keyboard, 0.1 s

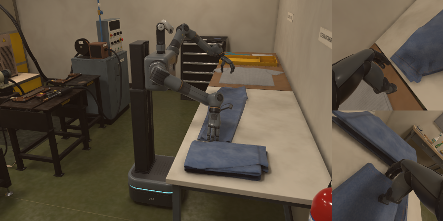R 268 750 1437, 1 100 1, -26 2 -97, 62, tips 17 7 124, 27 86 125, 6 86 124, -16 87 121. L 522 623 2438, 0 100 0, -91 0 43, 62, tips 16 -7 124, 27 -86 125, 6 -86 124, -16 -86 121. Base. Camera 1590, -1 37 93, 100 2 0

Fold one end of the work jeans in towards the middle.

R> f2
